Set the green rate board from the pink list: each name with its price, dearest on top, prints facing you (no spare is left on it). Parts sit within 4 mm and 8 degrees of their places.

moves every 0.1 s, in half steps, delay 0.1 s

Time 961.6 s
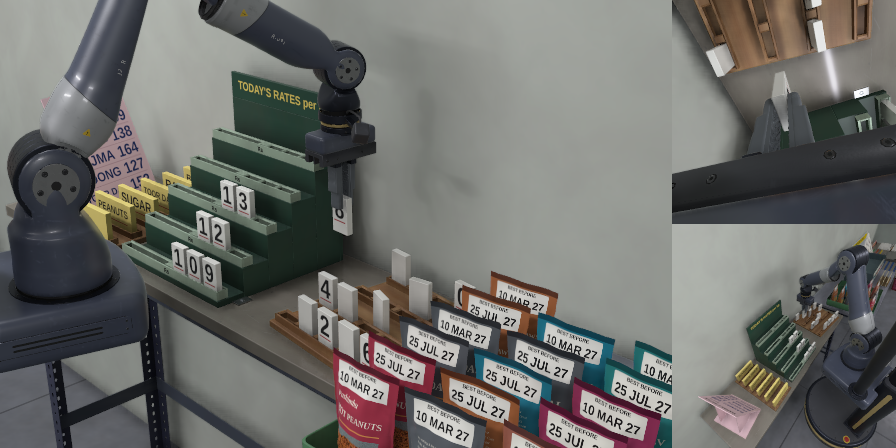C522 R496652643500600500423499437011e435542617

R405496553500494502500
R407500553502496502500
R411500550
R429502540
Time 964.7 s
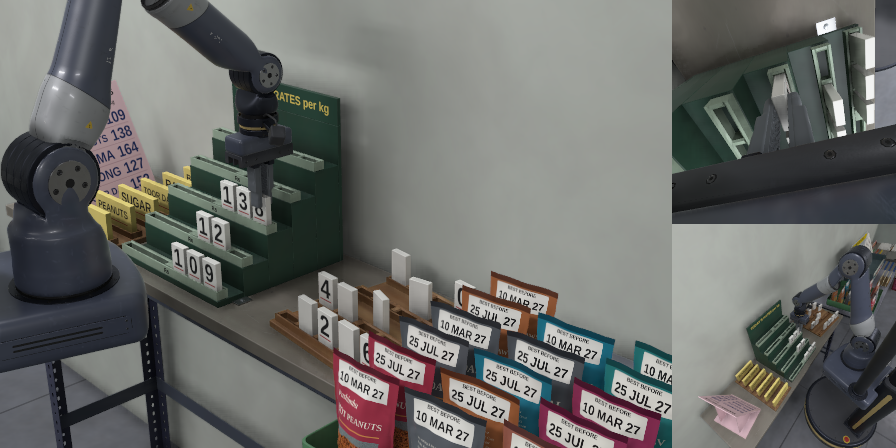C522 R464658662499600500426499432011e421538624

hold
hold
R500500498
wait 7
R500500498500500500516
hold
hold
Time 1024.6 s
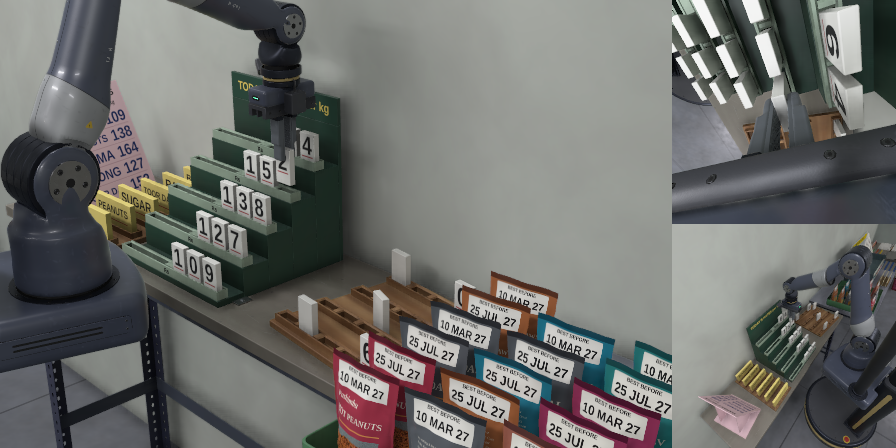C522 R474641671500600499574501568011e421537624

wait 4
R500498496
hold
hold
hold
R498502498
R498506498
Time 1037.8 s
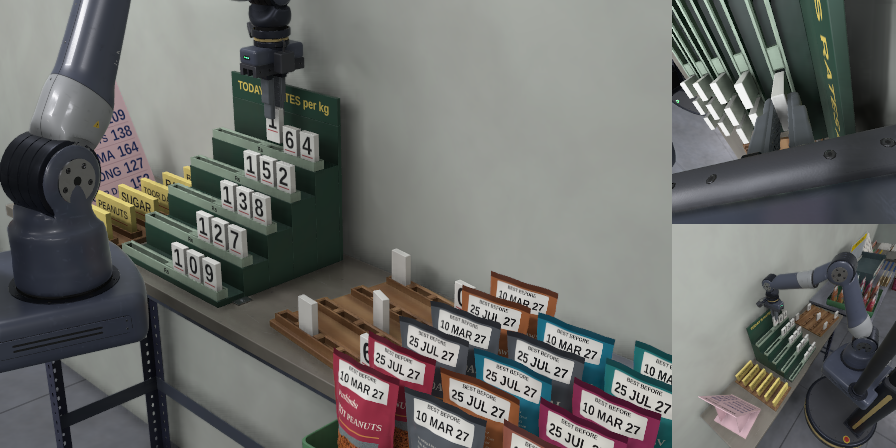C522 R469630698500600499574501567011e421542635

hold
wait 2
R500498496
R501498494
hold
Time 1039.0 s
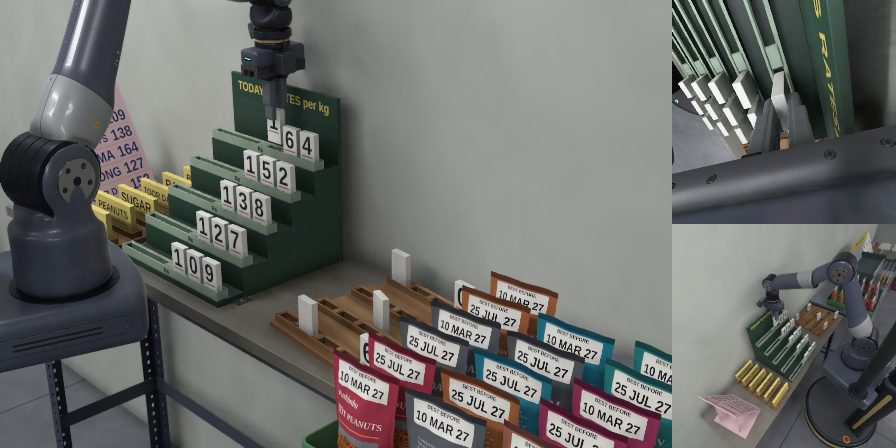C522 R469631698500600499574501567011e421542636

R500508498
R500508496
R499510496
R498510498
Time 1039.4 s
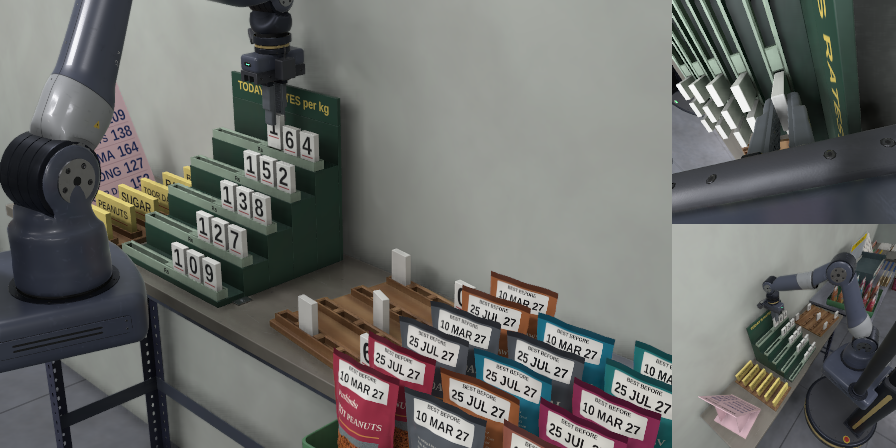C522 R469633698500600499574501567011e421542636

R500510498
R500510498
R498510498502500502500
R498510498
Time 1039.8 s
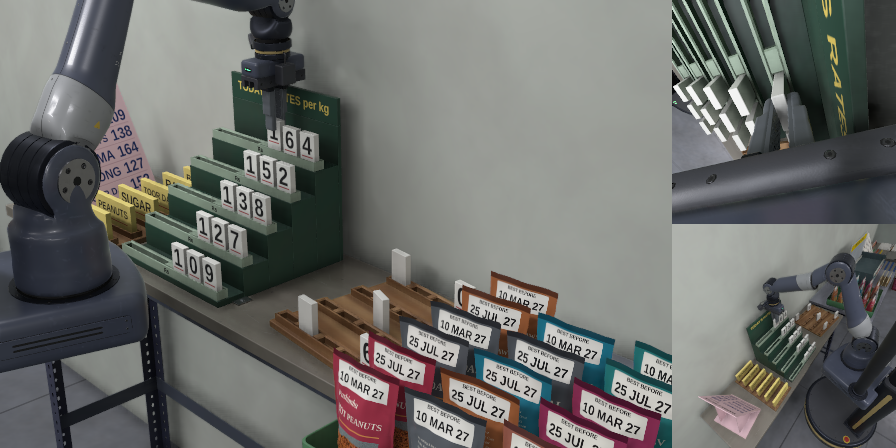C522 R469636698500600499574501567011e422543637

R500506498500500500500
R500502498
hold
hold
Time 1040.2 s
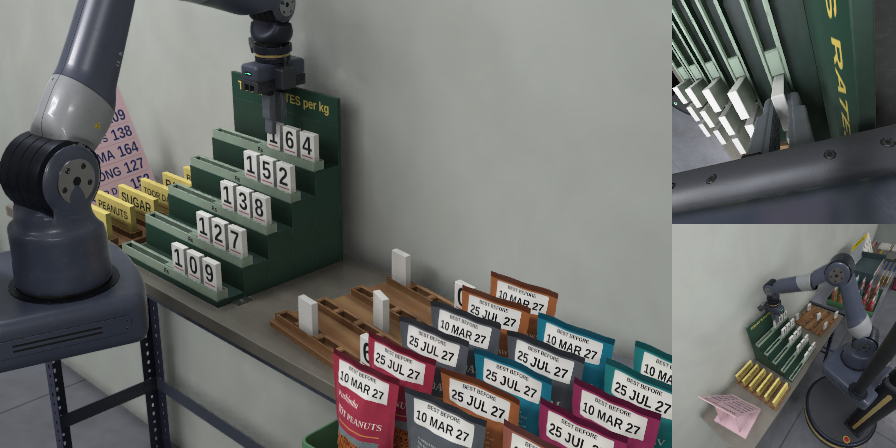C522 R469637698499600499574501567011e422543637

R500498498
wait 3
R500498498500500500516
hold
hold
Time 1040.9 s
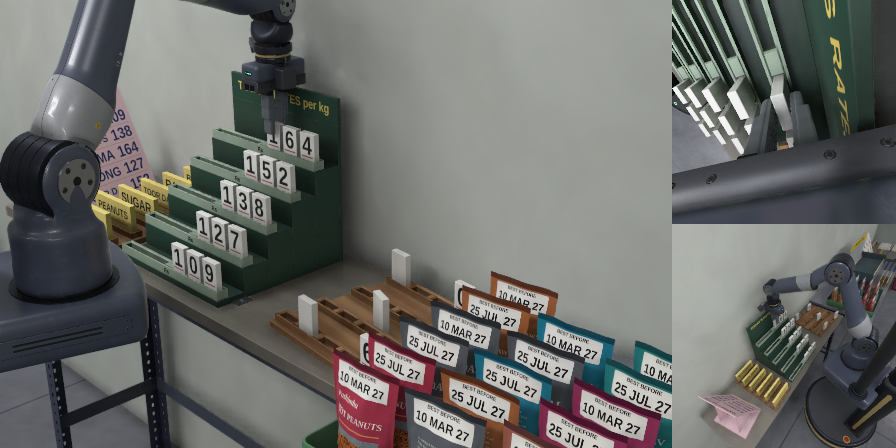C522 R469637698499600499574501567025e422543637

hold
R498494498
R498482498
R491472507
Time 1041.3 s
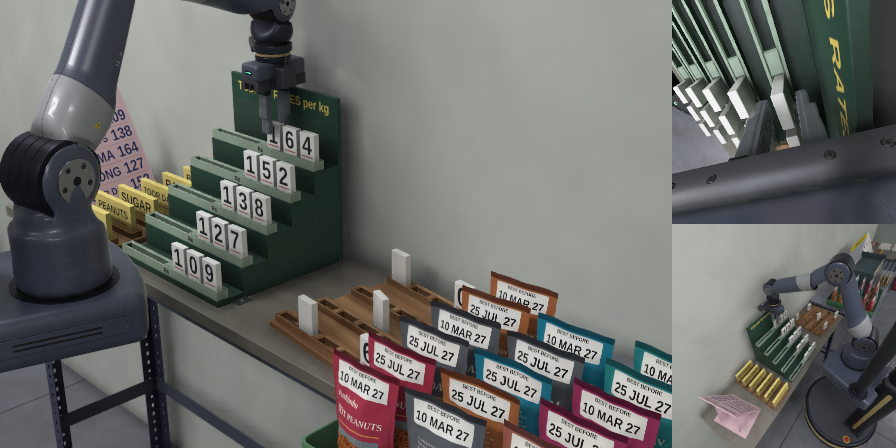C522 R469636698499600499574501567027e422543637

R473474527
R448484544
R427502552
R414520546
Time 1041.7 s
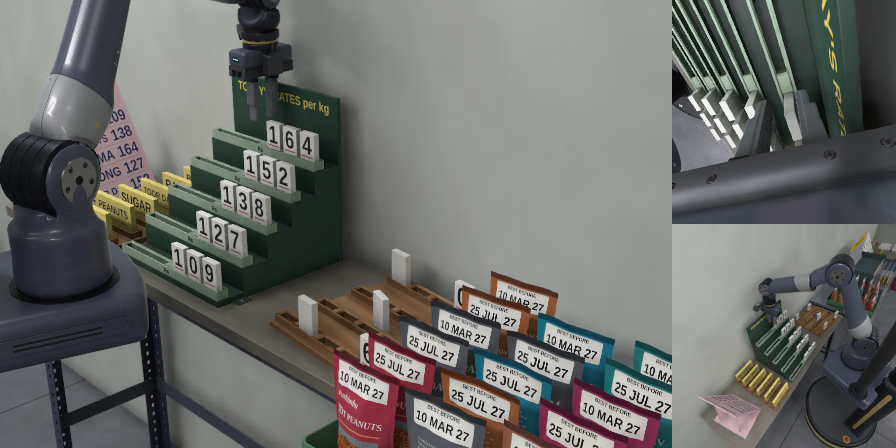C522 R459632706499600499574501567027e418543639

R406538531502498500500
R403548516
R407552503
R408554497
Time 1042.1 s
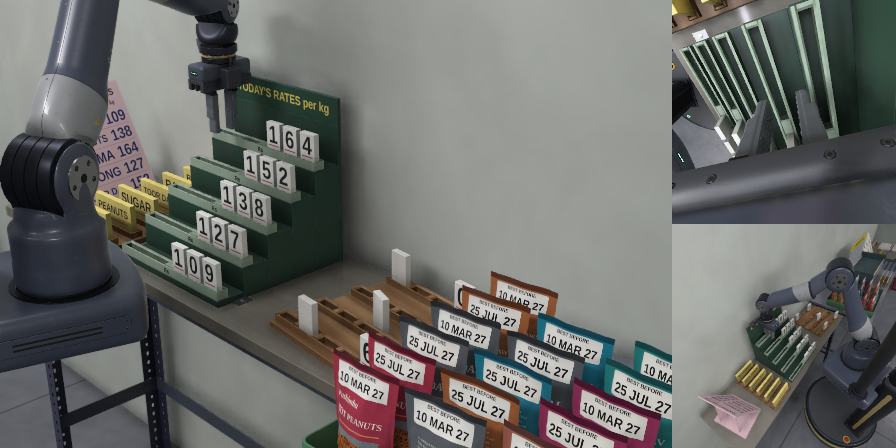C522 R439642711500600500573501568027e411543642

R406552493
R402550492
R402546492
R398544492
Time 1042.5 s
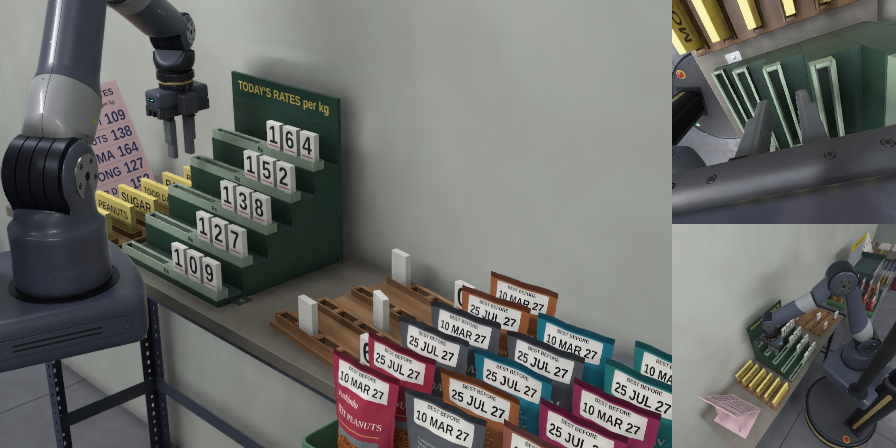C522 R418653710500600500573500568027e403542644

R398538494500498500500
R398536497
R395536499
R397536501
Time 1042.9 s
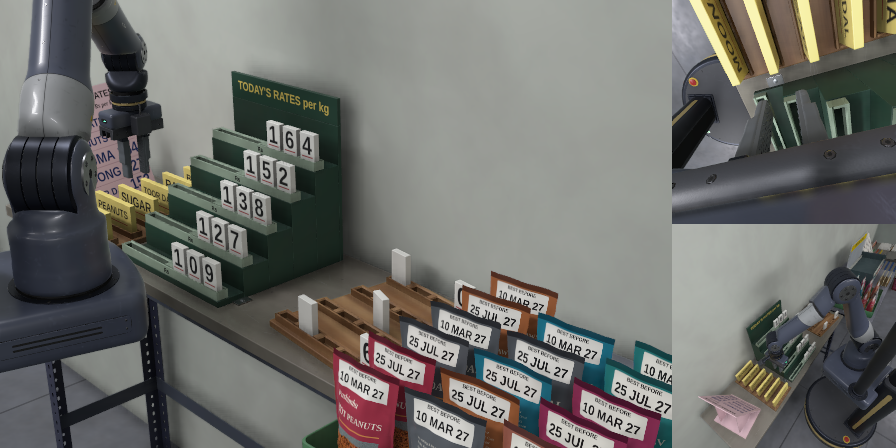C522 R398661709501600500573500568027e397543647

R403540502
R421542502
R452540500
R478532499
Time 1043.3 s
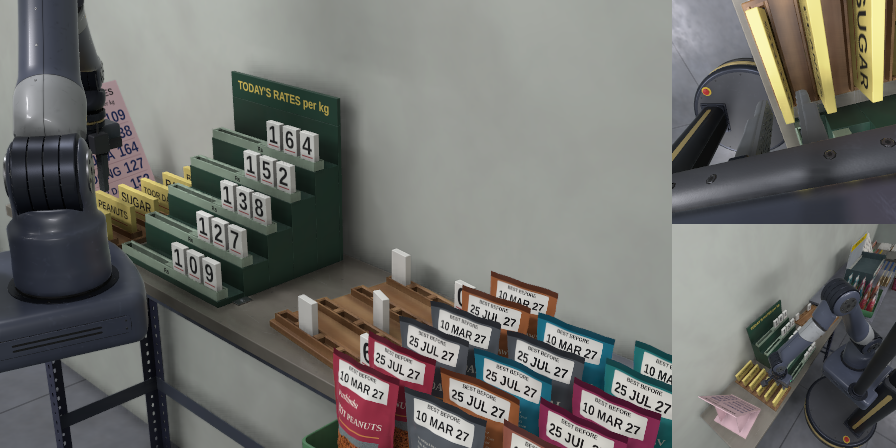C522 R379671710501600500573500568027e386549654

R492516499
hold
hold
hold
hold
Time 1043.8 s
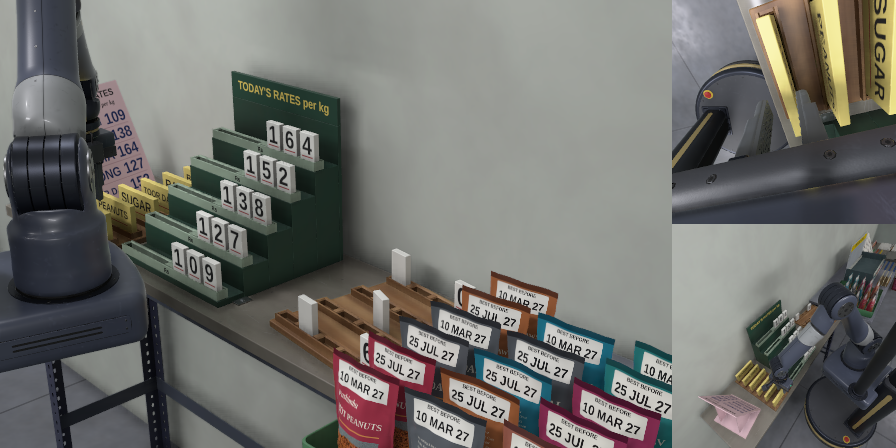C522 R378673710500600500573500569027e385550655

R502498498
R504498500
hold
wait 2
R500512500
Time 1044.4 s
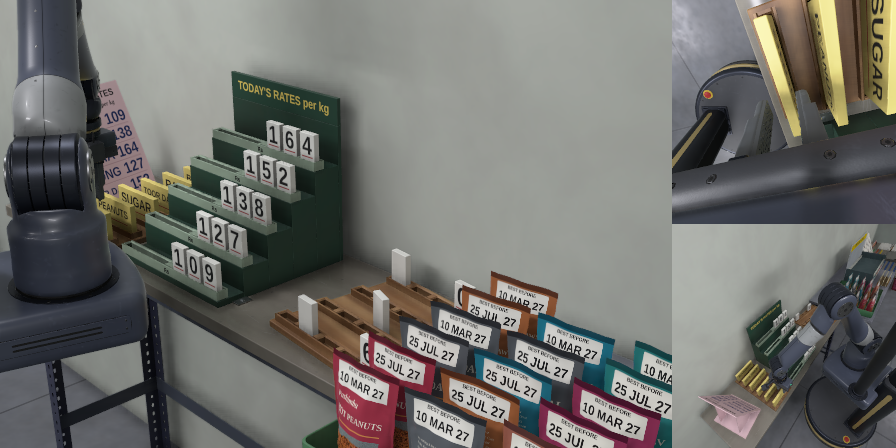C522 R378673710500600500573500568027e386550656

R502524502502498500500
R502530502
R502528498
R500520498
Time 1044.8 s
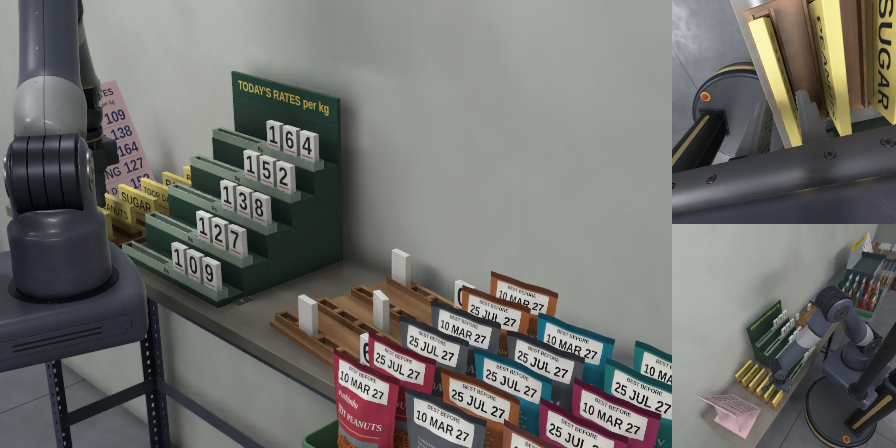C522 R378679710500600500572500569027e385553659

R500514498500500500473
hold
hold
hold
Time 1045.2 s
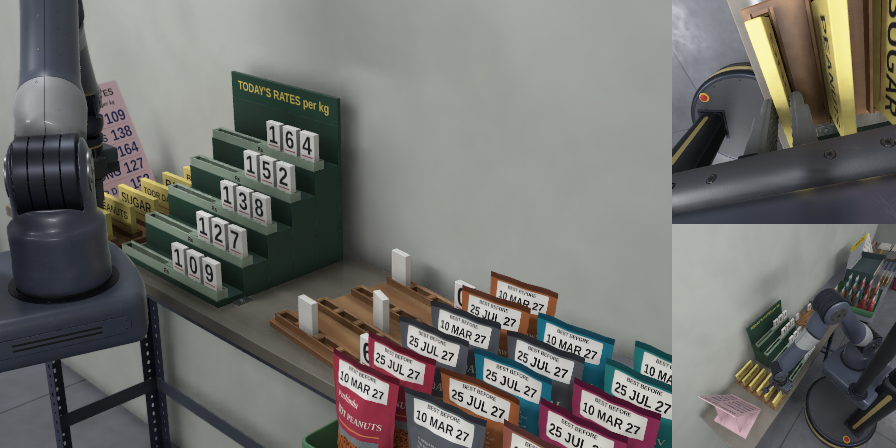C522 R378681710500600500572500569012e385554660

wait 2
R500496498
R500482498
R500462498
R500436498
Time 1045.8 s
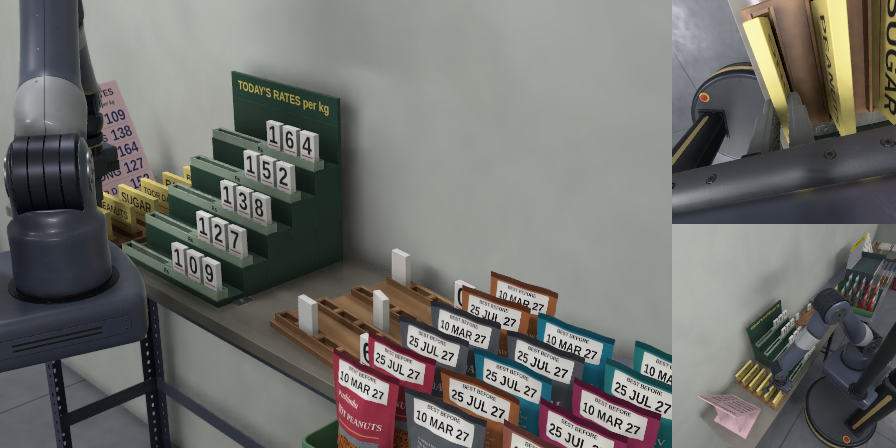C522 R378678710500600500572500569011e385552658

R500420498500502500500
R502424498500508500500
R506440497500518502500
R517450490500544502500
